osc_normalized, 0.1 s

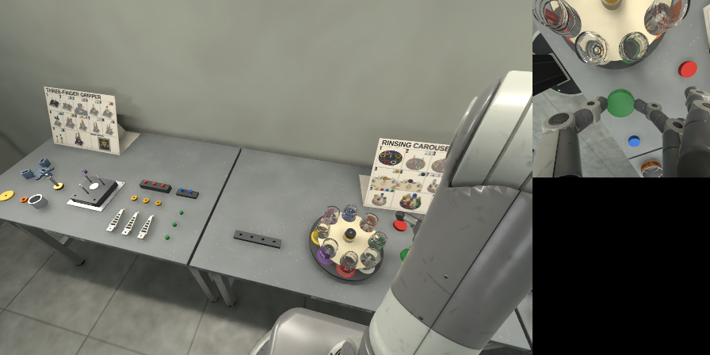R 416 -180 163, 3 -1 -100, 89 -45 3, 43, tips 0 -35 175, 30 109 169, 0 31 177, -30 109 169. Base. Camera 16 176 854, 64 17 -75, 25 -97 0

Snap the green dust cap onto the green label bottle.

[0.080, 0.097, 0.020, -0.002, 0.000, -0.203, 0.63, 0.000, 0.000, 0.000, 0.000, -0.017, 0.010, 0.000, 0.000, 0.000, 0.000, -0.015, 0.010, 0.000, 0.000, 0.000]
